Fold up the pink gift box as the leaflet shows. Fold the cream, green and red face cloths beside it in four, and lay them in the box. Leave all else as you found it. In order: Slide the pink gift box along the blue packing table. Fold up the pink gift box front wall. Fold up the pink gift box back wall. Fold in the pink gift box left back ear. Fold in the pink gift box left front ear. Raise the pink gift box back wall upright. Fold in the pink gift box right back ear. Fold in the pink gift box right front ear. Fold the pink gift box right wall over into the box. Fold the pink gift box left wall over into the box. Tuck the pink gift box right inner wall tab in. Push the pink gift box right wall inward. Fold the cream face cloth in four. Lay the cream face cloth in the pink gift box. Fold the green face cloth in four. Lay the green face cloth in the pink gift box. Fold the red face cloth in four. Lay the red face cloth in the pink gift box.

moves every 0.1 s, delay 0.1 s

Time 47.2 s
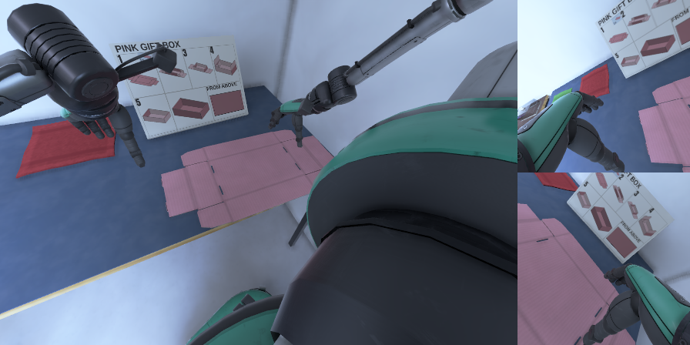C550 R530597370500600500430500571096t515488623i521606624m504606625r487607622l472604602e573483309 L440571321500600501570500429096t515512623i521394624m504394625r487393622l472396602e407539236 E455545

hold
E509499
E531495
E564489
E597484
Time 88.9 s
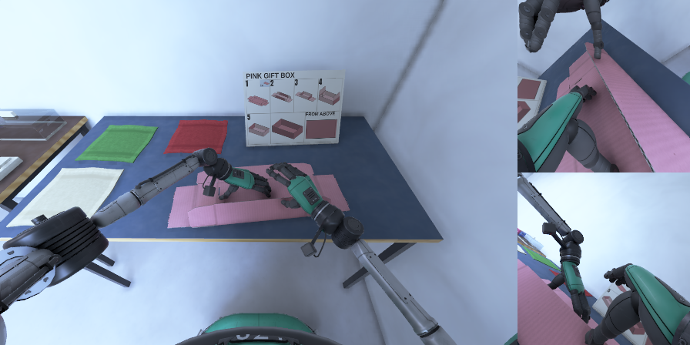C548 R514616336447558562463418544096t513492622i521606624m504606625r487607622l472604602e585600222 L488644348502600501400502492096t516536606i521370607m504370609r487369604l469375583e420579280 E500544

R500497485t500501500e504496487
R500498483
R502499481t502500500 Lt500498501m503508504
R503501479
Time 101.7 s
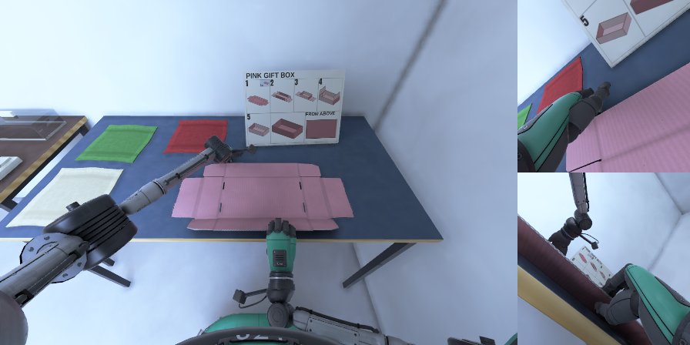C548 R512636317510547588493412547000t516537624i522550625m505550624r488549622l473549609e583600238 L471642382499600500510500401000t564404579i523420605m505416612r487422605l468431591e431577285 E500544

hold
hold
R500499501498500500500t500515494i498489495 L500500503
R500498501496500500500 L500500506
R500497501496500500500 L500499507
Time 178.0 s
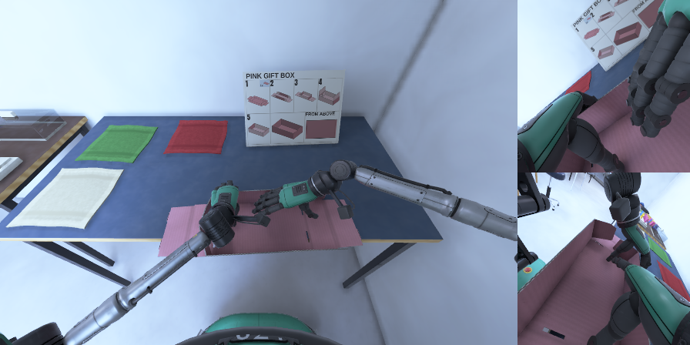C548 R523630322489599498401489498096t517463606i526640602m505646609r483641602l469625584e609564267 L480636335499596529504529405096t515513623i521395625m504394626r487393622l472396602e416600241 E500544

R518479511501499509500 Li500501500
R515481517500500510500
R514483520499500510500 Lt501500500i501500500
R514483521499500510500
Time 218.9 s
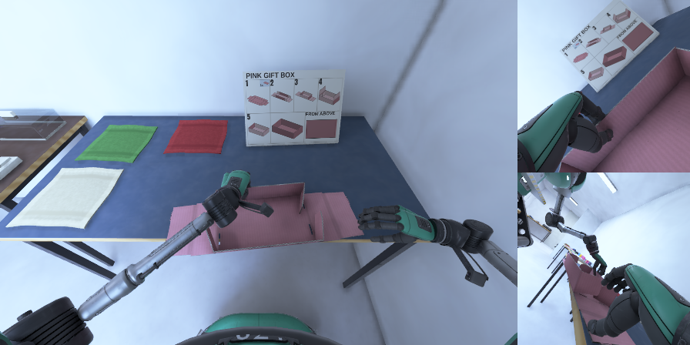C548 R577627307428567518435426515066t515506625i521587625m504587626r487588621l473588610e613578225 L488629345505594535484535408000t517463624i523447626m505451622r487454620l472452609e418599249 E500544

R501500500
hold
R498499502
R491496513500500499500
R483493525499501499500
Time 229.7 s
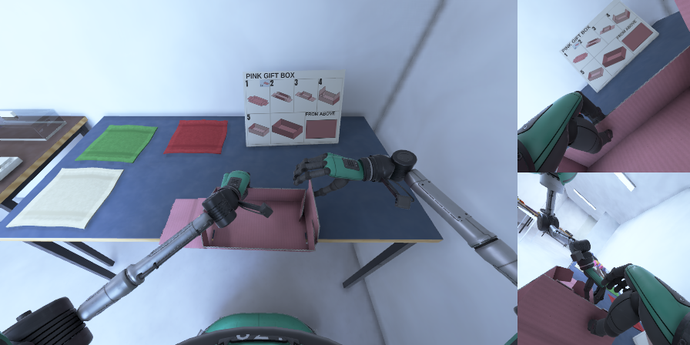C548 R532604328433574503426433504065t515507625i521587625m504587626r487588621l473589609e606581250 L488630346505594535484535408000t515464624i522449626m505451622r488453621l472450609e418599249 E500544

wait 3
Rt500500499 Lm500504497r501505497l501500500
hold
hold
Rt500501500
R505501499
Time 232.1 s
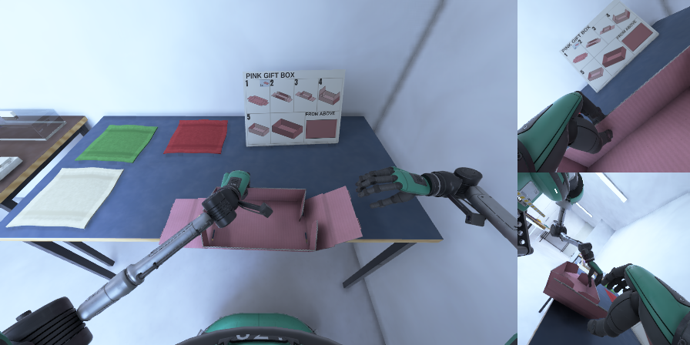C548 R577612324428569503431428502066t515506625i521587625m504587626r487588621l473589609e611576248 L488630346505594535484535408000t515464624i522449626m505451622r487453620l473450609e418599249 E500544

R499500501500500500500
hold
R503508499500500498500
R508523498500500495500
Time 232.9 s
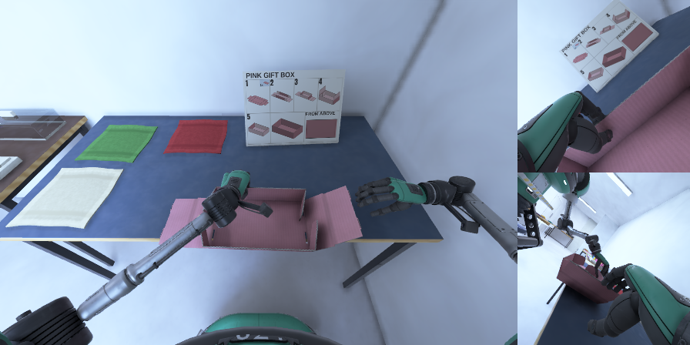C548 R579627323432574502426432503066t515506625i521587625m504587626r487588621l473589609e607580252 L488630346505594535484535408000t515464624i522449626m505451622r487453620l473450609e418599249 E500544

R480501502
R480488501
R480481500e509495488
R479480501
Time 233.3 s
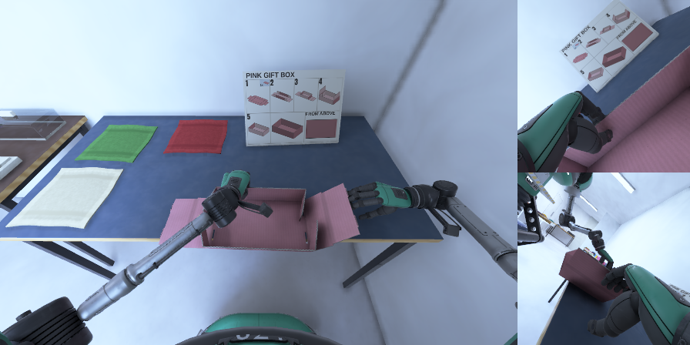C548 R571626324433574502426433503066t515506625i521587625m504587626r487588621l473589609e608580249 L488630346505594535484535408000t515464624i522449626m505451622r487453620l473450609e418598249 E500544

R477483501m500501499
R475486501500500500500m499501499 Lm500505497r502506497
R475487501
R475489501500500499500
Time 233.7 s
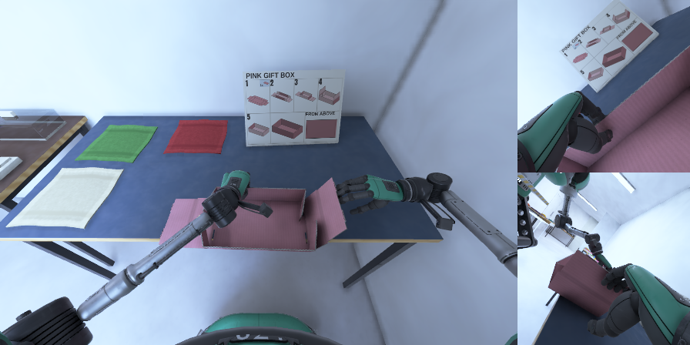C548 R562620324433574502426433503066t515506625i521587625m504587625r487588621l473589609e609580247 L488630346505594535484535408000t515464624i522449626m505451622r488453620l473450609e418599249 E500544

R476492501500500498500
R477495501500500498500m500502500
R481497501500500498500
R484497500
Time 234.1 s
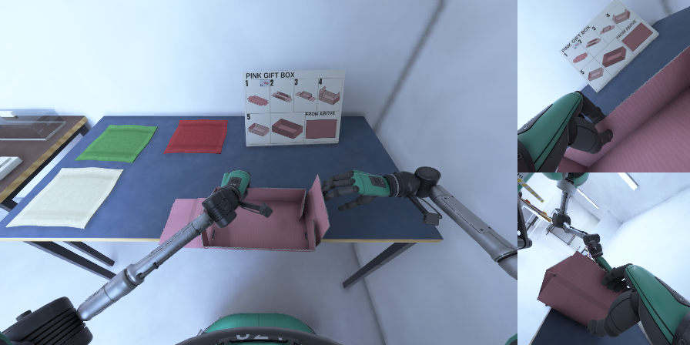C548 R551616324435576502424435503066t515506625i521587625m504587625r487588621l473589609e608580246 L488630346505594535484535408000t515464624i522449626m505451622r488453620l473450609e418599249 E500544

R487497500501500499500
R487498499500500499500m501501501
R486499499500500498500i500501500e501498501
R484501499500500498500
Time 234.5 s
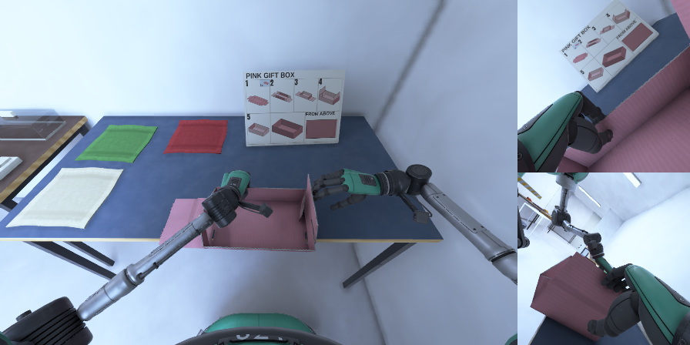C548 R545615324437577502423437503066t515506625i521586625m504588625r487588621l473589609e608581246 L488630346505594535484535408000t515464624i522449626m505451622r488453620l473450609e418598249 E500544

R483504499500500498500
R482507497500500498500i500502500
R483508497500500497500i500503500
R484510497500500496500
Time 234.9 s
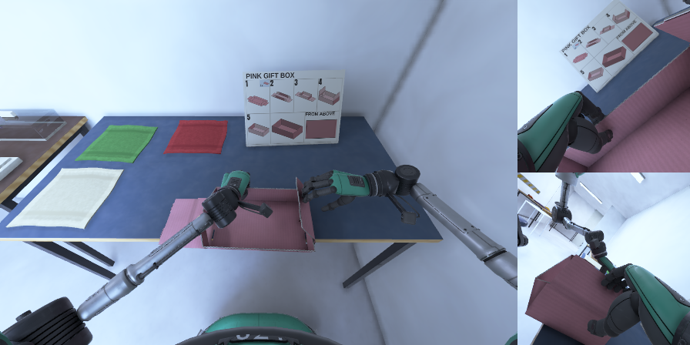C548 R538617323439580502421439503066t515506625i521587625m504587626r487588621l473589609e607582246 L488630346505594535484535408000t515464624i522449626m505451622r488453620l473450609e418599249 E500544

R486512497500500495500m500502500
R489513496500500495500i500499500
R491514495500500495500
R492515495500500495500
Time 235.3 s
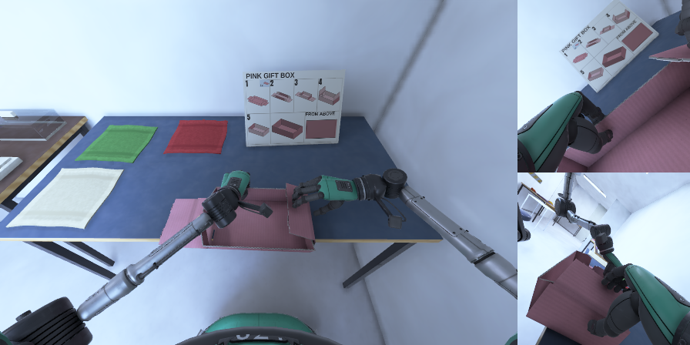C548 R533622322445583502417445503067t515506625i521588625m504588625r487588621l473589609e606583246 L488630346505594535484535408000t515464624i522449626m505451622r488453620l473450609e418599249 E500544

R494512496499500496500
R497507498
hold
hold
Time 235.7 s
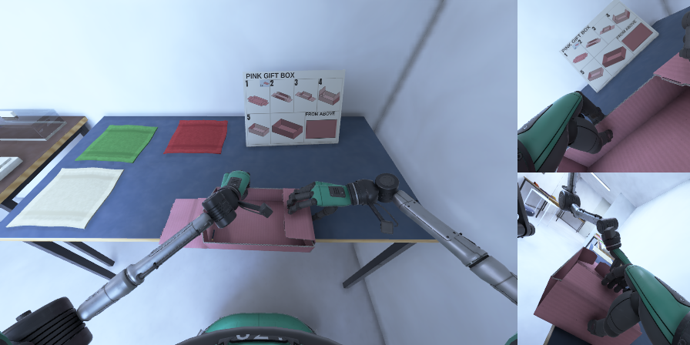C548 R531626321448585502415448504067t515506625i521588625m504589625r487588621l473589609e606583246 L488630346505594535484535408000t515464624i522449626m505451622r488453620l473450609e418599249 E500544

R501505500500499496500t500505500i500497500m500498500r500495500l500496500
R501508500500500493500t500511500i500494500m500496500l500496500
R501510500500500492500t501517499i500490500m500494500l500498499 Lt501486496r501505496
R501511500500500492500t500507500i500494500m500495500l499502498
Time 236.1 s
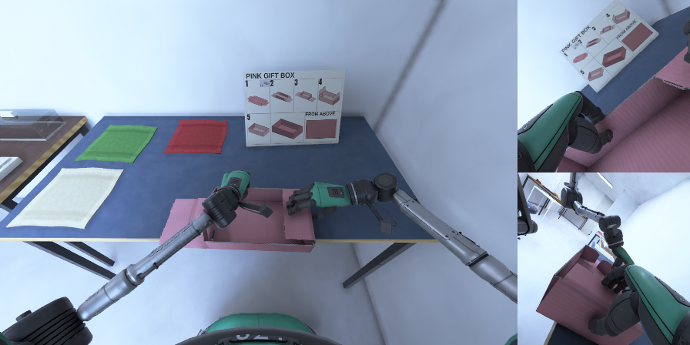C548 R532628321453588502412453503062t515511625i521587625m504589625r487584621l473582611e606583247 L488630346505594535484535408000t516464624i522449626m505451622r488453620l473450609e418599249 E500544

R500512500499500491500t501500500i500496500m500496500l499503498
R500512500499500491500t500498500i500496500m500497500 Lt501486495r500504497
R501509501499500491500t500499500i500496500
R502508501500500492500i500499500m500501500e503494506
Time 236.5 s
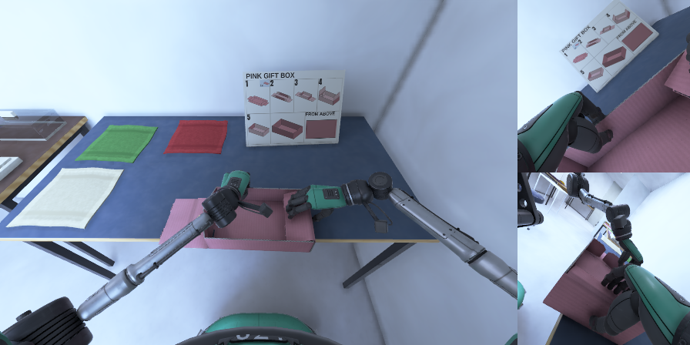C548 R532632320464593501407464503058t515512625i521584625m504586625r487583621l473585609e607581249 L488630346505594535484535408000t516464624i522449626m505451622r488453620l473450609e418599249 E500544

R503506501500500492500t500506500i500495500m500496500r500495500l500495500
R502504500500500493500
Rt500505499i500494500m500496500r500495500l500496500
R501501500500500498500t500504499i500494500m500496500r500499500l500496500
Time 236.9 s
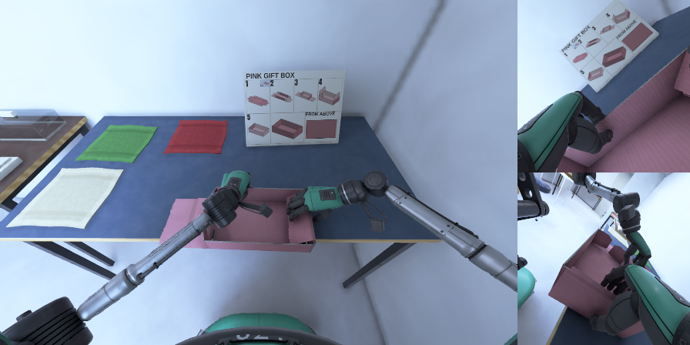C548 R533634321473596501404473503050t515517625i521581625m504583625r487580622l473580609e608580250 L488630346505594535484535408000t516464624i522449626m505451622r488453619l473450609e418599249 E500544

Rt500504500i500494500m500496500r500499500l500496500
Rt500503500i500494500m500496500r500499500
Rt500503500i500494500m500496500l500497500
R500500500t500504499i500493499m500496499r500499500l500497500 L500500500500500500500
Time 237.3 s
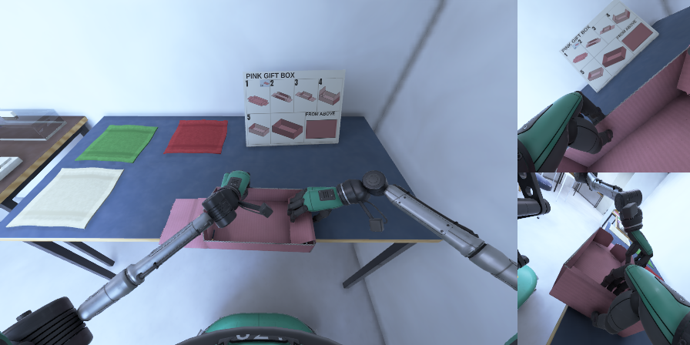C548 R533634320474597501403474503044t516520624i521579625m504579625r487579622l473576609e608579250 L488630346505594535484535408000t516464624i522449626m505451622r488453619l473450609e418599249 E500544

hold
Rt500505499m500497499r500499500l500498500
Rt500507499i500495500m500498500r500499500
Rt500508499m500498500
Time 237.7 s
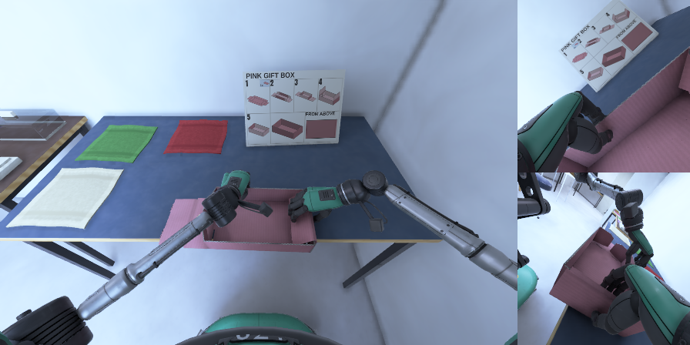C548 R533634320474597501403474503041t515521624i521576625m504577625r487578622l473573609e608579250 L488630346505594534484534408000t516464624i521449626m505451622r488453619l473450609e418598249 E500544

Rt500509498i500494499m500497500r500498500
Rt501510499i500493499m500497500l500499500
Rt501509499l500498500
Rt500505499i500496500m500499500r500499500
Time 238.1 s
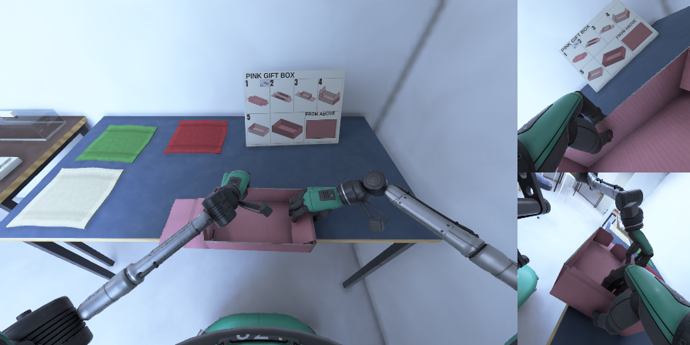C548 R533634320474597501403474503037t515522624i521574625m504575625r487576622l473572609e608579250 L488630346505594534484534408000t516464624i521449626m505451622r488453619l473450609e418598249 E500544

Rt500503500i500498500
R500500500500500499500t500508499i500497500r500499500
R501501500500500498500t501515497i500493499m500497500r500498499 Lr501503498
R503502500500500496500t501518496i500491498m500496499r500497499
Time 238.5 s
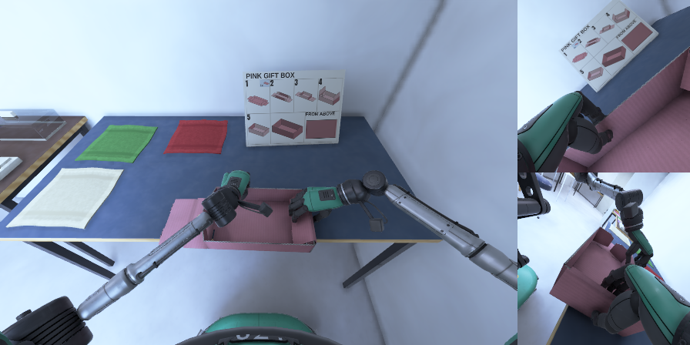C548 R534634320475597501403475504037t515522624i521574626m504574625r488575622l473571609e608579250 L488630346505594534484534408000t516464624i521449626m505451622r488453619l473450609e418598249 E500544

R502503500500500495500t501519495i500489498m500493499l500498500
R501502500500500495500t501517495i500488497m500493498l499497500
R501501500500500496500t501515496m500494499r500499500l499497500
R501501500500500496500t501514496i499491498m500495499r500499500l500497500
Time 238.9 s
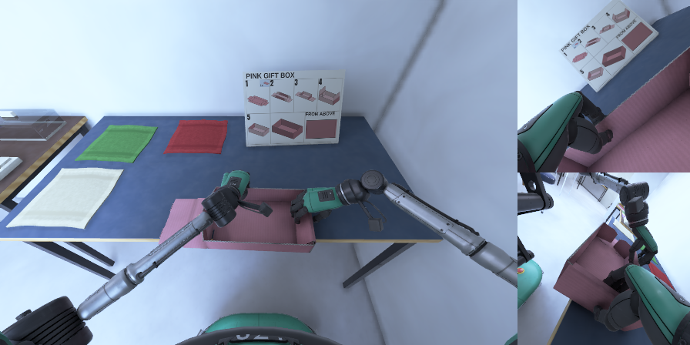C548 R535635320481598501402481504022t516531623i521567625m504568624r488572621l473569609e608578251 L488630346505594534484534408000t516464624i521449626m505451622r488453619l473450609e418598249 E500544

R501501500499500495500i499492499r500499500l500497500
R501500500499500495500t501513497i499492499m500497500r500499500l500497500
R501500501500500496500t501512497i500492499m501497500r500499500
R501500500500500496500i500491498m501496500l500497500
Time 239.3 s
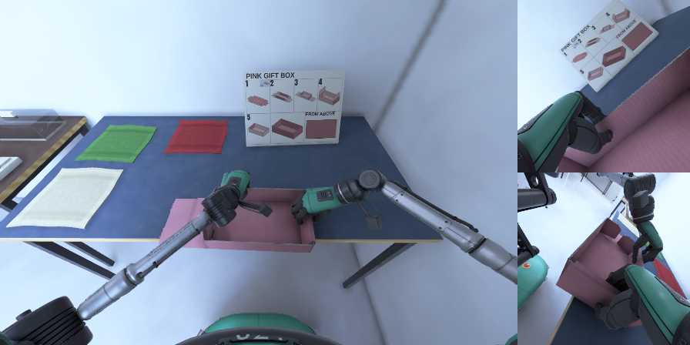C548 R536636320489599500401489504013t516536622i520563625m504564624r488571621l472565609e608578252 L488630346505594534484534408000t516464624i521449626m505451622r488453619l473450609e418598249 E500544

R501500500500500496500t500512496i500490497m500495499r500499500l500497500
Rt500512496m500495499l500497500 Li499510496r500502499
Ri500490497l500498500
Rt501513496r500499500l500498500
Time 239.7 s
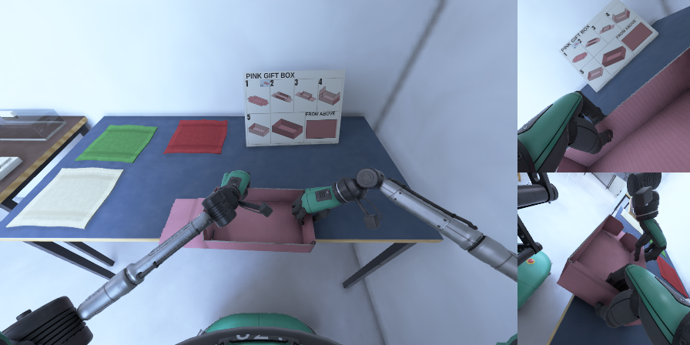C548 R537636320493600500400493504010t516537622i521561625m504562624r488570621l472562609e608577253 L488630346505594534484534408000t516464624i522449626m505451622r488452619l473450609e418598249 E500544

hold
Rt501514495i499490497m500496499
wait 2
Rt501518493i499487496m500494498r500499500l501498500
R499501500t502525488i499483494m500492497r500497500
Rt503526488m500492497l501497499
Rt503527487i499483493m500492497r500497500
Rr500498500
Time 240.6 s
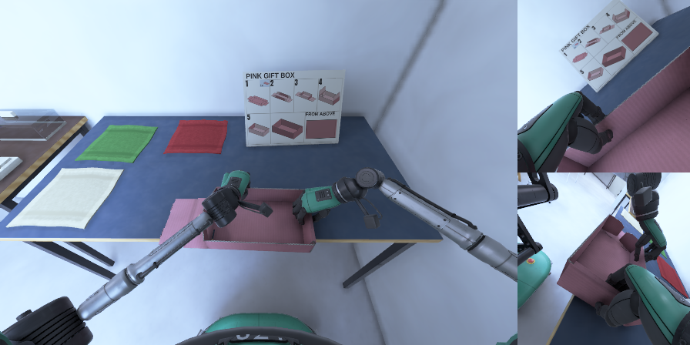C548 R536636320493600500400493504008t516537623i521560625m504561624r488566621l473560609e608577253 L488630346505594534484535408000t516464624i522450626m505451622r488452619l473450609e418598249 E500544

Rm501492497r500498500l501499500
Rr500498500
hold
Rr500498500l500498499
hold
Rr500498500
hold
Rr500498500
hold
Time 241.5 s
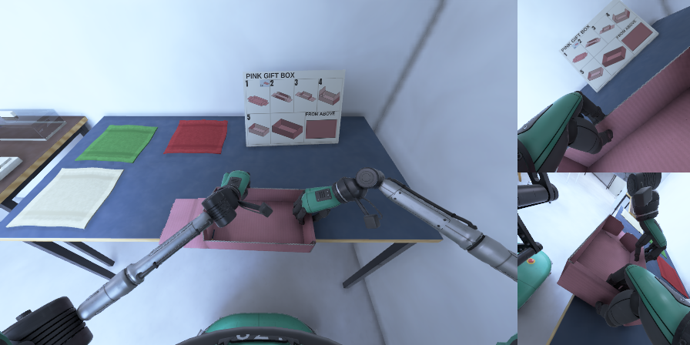C548 R536636320493600500400493503007t516538623i520560625m504560624r488561621l472560609e608577253 L488630346505594534484535408000t516464624i522450626m505451622r488452619l473450609e418598249 E500544

R499503500
Rt503526488r500497499
R500504500
R500505500
R500506500
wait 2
R500503500t501514495i500492497m500496499r500499500l500499500
R499500500t501500500i500499500m500499500r500499500l501500500
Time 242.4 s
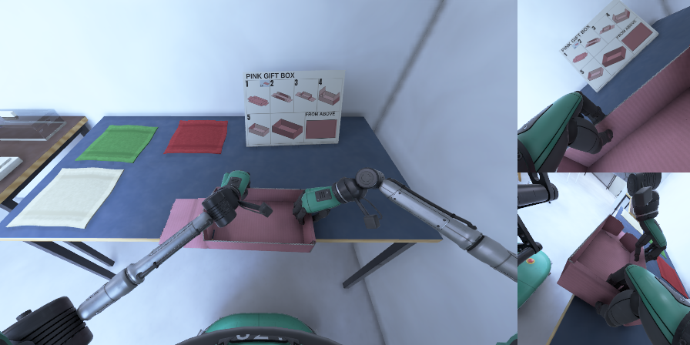C548 R537636320493600501400493503008t516537623i520560625m504560624r487561621l472560609e608577253 L488630346505594534484535408000t516464624i522450626m505451622r488452619l473450609e418598249 E500544

R499500500t500499500i500501500m500501500r500501500l500501500
R499500500t500499500i500502500m500502500r500502500l500502500
R499499500t500499500i500502500m500503500r500503500l499503500
R499498500t500499500i500502500m500502500r500503500l500503500
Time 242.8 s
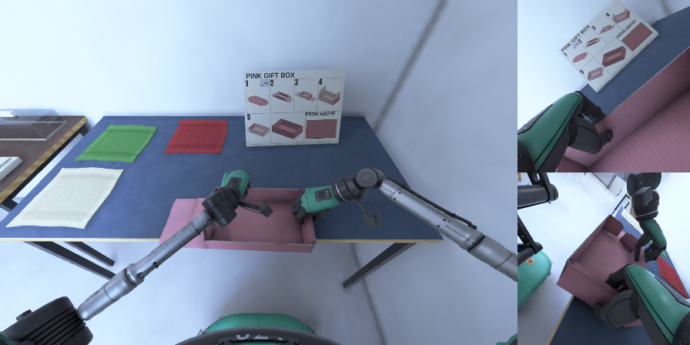C548 R536636320493600500400493504014t516534623i520563625m504563625r487563621l472562609e608577253 L488630346505594534484535408000t516464624i522450626m505451622r488452619l473450609e418598249 E500544

R498497500t500490500i500509500m500509500r500508500l500510500
R499497500t499483501i500515500m500512500r500511500l499514500
R499498500t499485500i500514499m500514499r500510500l500512500
R500499500t500493500i501509499m500511499
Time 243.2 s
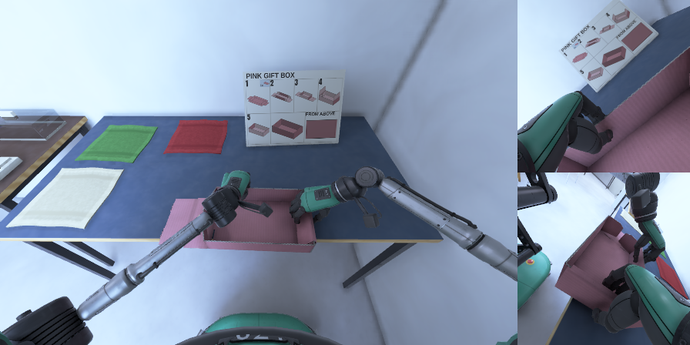C548 R536634320493600500400493504043t515519624i520577625m504576625r487574621l472576609e608577253 L488630346505594534484535408000t516464624i522450626m505451622r488452619l473450609e418598249 E500544

Rt500499500i501499500r500503501
Ri500496501m500498501
Rm500494501
Ri500496500
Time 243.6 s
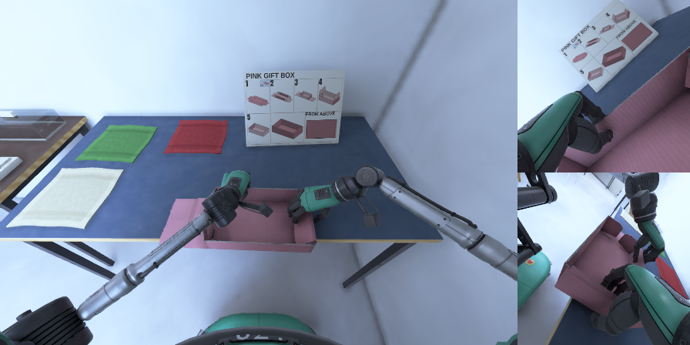C548 R536634320493600500400493504045t515518624i521578625m504579625r487577622l472578609e608577253 L488630346505594534484535408000t516464624i522450626m505451622r488452619l473450609e418598249 E500544

Ri500496500r500499500
Rm500498500
Ri500497500m500498500
Rm500498500
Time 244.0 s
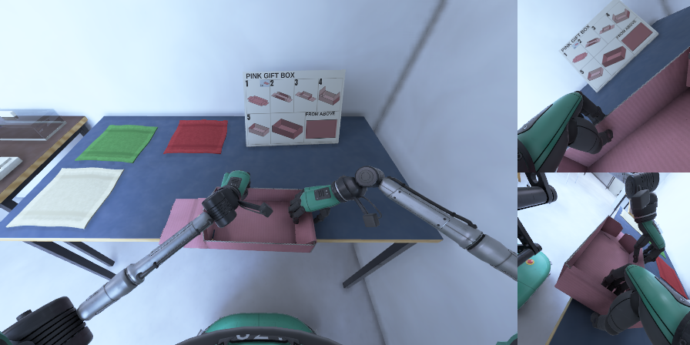C548 R536634320493600500400493504043t515518624i521576626m504576625r487577622l472578609e608577253 L488630345505594534484535408000t516464624i522450626m505451622r488452619l473450609e418598249 E500544

Rm500499500r500498500l500498500
R497501500500500499500t500504500i500499500m499500500r500494500l500494500
R493502499500500498500m500501500
R493503499t500504500r500494500l500495500
